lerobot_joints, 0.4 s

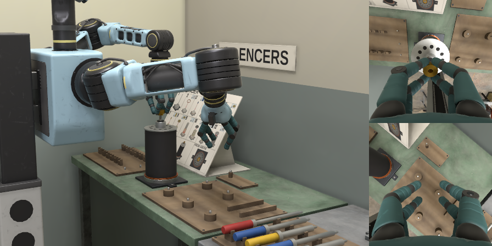R joints 108 57 -109 124 -95 60 -61, 462 -132 166, 32 27 -91, 64 -77 -1, 34, tips 19 -25 131, 19 25 131, -19 25 131, -19 -25 131. L joints 120 40 -105 115 113 -85 165, 394 109 231, 0 0 -100, 6 -100 0, 3, tips 19 9 130, 19 -10 130, -19 -9 131, -19 8 131. Torso joints 661. Base. Camera -391 -1379 502, 50 85 -18, 86 -51 0
{"right_j1.pos": 108.3, "right_j2.pos": 57.3, "right_j3.pos": -108.6, "right_j4.pos": 124.0, "right_j5.pos": -95.0, "right_j6.pos": 59.7, "right_j7.pos": -61.0, "right_grip.pos": 30, "right_thumb_x.pos": 18.5, "right_thumb_y.pos": -24.8, "right_thumb_z.pos": 131.1, "right_index_x.pos": 18.6, "right_index_y.pos": 25.0, "right_index_z.pos": 131.2, "right_middle_x.pos": -18.6, "right_middle_y.pos": 24.9, "right_middle_z.pos": 130.8, "right_ring_x.pos": -18.6, "right_ring_y.pos": -25.3, "right_ring_z.pos": 131.2, "left_j1.pos": 119.6, "left_j2.pos": 39.8, "left_j3.pos": -104.7, "left_j4.pos": 115.4, "left_j5.pos": 112.5, "left_j6.pos": -85.0, "left_j7.pos": 165.4, "left_grip.pos": 3, "left_thumb_x.pos": 19.4, "left_thumb_y.pos": 9.0, "left_thumb_z.pos": 130.1, "left_index_x.pos": 18.6, "left_index_y.pos": -10.1, "left_index_z.pos": 130.5, "left_middle_x.pos": -18.6, "left_middle_y.pos": -8.5, "left_middle_z.pos": 130.5, "left_ring_x.pos": -18.6, "left_ring_y.pos": 8.1, "left_ring_z.pos": 130.6, "t1.pos": 660.9, "forward.pos": 0.0, "left.pos": 0.0, "turn_left.pos": 0.0}

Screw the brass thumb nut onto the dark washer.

{"right_j1.pos": 108.4, "right_j2.pos": 57.4, "right_j3.pos": -108.6, "right_j4.pos": 124.1, "right_j5.pos": -95.0, "right_j6.pos": 59.7, "right_j7.pos": -61.0, "right_grip.pos": 30, "right_thumb_x.pos": 18.5, "right_thumb_y.pos": -24.8, "right_thumb_z.pos": 131.1, "right_index_x.pos": 18.6, "right_index_y.pos": 25.7, "right_index_z.pos": 131.1, "right_middle_x.pos": -18.6, "right_middle_y.pos": 25.9, "right_middle_z.pos": 130.7, "right_ring_x.pos": -18.6, "right_ring_y.pos": -25.4, "right_ring_z.pos": 131.1, "left_j1.pos": 119.6, "left_j2.pos": 39.6, "left_j3.pos": -106.8, "left_j4.pos": 116.4, "left_j5.pos": 111.4, "left_j6.pos": -82.6, "left_j7.pos": 165.2, "left_grip.pos": 2, "left_thumb_x.pos": 18.4, "left_thumb_y.pos": 8.6, "left_thumb_z.pos": 130.2, "left_index_x.pos": 17.6, "left_index_y.pos": -9.8, "left_index_z.pos": 130.6, "left_middle_x.pos": -18.6, "left_middle_y.pos": -7.0, "left_middle_z.pos": 129.5, "left_ring_x.pos": -19.1, "left_ring_y.pos": 6.7, "left_ring_z.pos": 130.1, "t1.pos": 660.6, "forward.pos": 0.0, "left.pos": 0.0, "turn_left.pos": 0.0}
